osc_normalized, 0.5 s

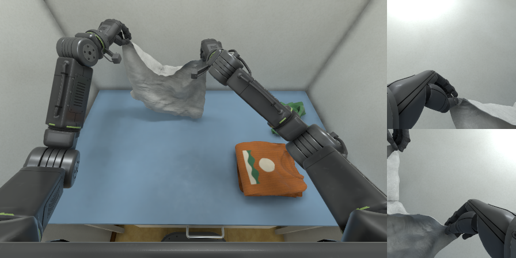R 693 -36 1143, 60 11 -79, 78 15 61, 0, tips 11 34 106, 18 44 106, 2 42 106, -11 38 102, -23 40 91. L 721 229 1194, 66 -19 -72, -70 20 -69, 0, tips 13 -35 103, 18 -47 105, 4 -47 104, -11 -42 102, -23 -44 92. Base. Head 0 54. Camera 128 1 1497, 58 0 -82, 0 -100 0

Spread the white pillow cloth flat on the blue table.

[0.085, -0.055, 0.308, 0.031, -0.130, 0.022, 1.00, 0.000, 0.000, 0.000, 0.000, 0.000, 0.000, 0.000, 0.000, 0.000, 0.000, 0.000, 0.000, 0.000, 0.000, 0.000, -0.019, 0.135, 0.111, -0.003, -0.020, 0.067, 1.00, 0.000, 0.000, 0.000, 0.000, 0.000, 0.000, 0.000, 0.000, 0.000, 0.000, 0.000, 0.000, 0.000, 0.000, 0.000, 0.000, 0.000, 0.000, 0.000, 0.000]
